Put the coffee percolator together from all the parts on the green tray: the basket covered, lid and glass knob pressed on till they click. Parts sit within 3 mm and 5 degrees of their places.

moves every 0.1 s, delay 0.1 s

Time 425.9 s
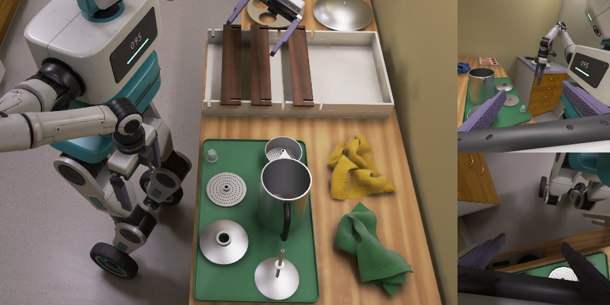C554 R447764415500600500542500591128e389667378 L514719500447518417418466546128e499744596

hold
R500500499
R502499497500503499500
R505497493500507498500
R507495489499510496500
R509493484499514495500
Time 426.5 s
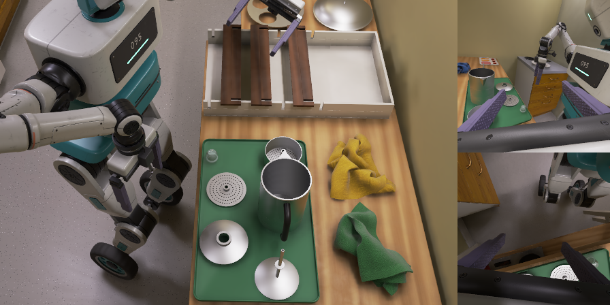C554 R448764414502600500546499589128e387667378 L514719500447518417418466546128e499744596

R511492480500519494500
R512490476500523493500e480512496
R513488472500526491500e478516495
R513488469501529490500e477518496
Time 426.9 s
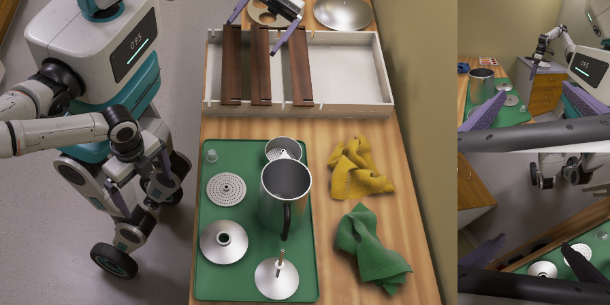C554 R452760405510599498569494572128e380671377 L514719500447518417418466546128e499744596

R513488467503531490500e477521496
R512488465505533489500e478525496
R512489464507535489500e480529494
R511491465508537489500e484532493
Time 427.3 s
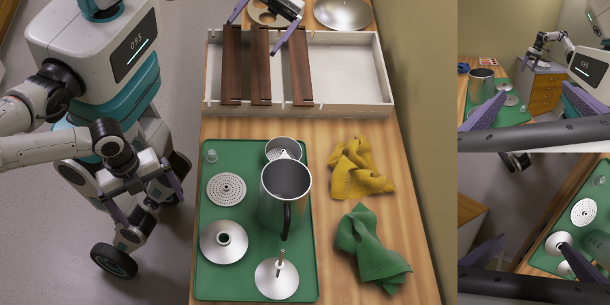C554 R458755391524597495592479533128e369681374 L514719500447518417418466546128e499745596

R511494466510538489500e488536493
R513496468512537489500e493537493
R515499472513537489500e499537493
R517501475514536490500e505538492
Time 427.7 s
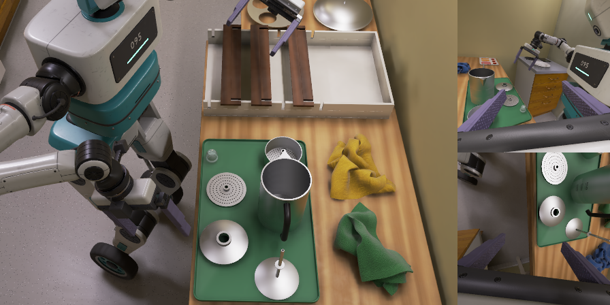C554 R463752376537593493589462475128e364697371 L514719500447518417418466546128e499744596

R521502479516534491500e512538491
R524503484516533492500e519535491
R527504488516531493500e525530491
R531502492515529494500e531524492
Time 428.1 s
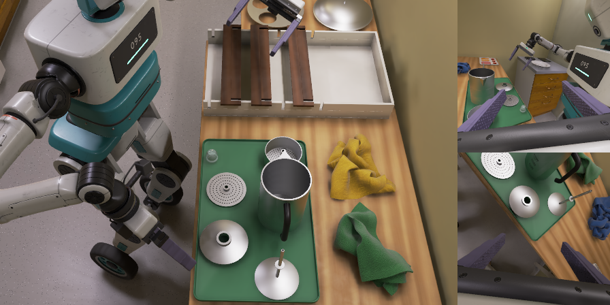C554 R472752366546589493557465426128e369713368 L514719500447518417418466546128e499744597

R535499496515528495500e536523493
R536497500513526496500e538516494
R536496502511524496500e539509496
R537491504509523496500e538503497
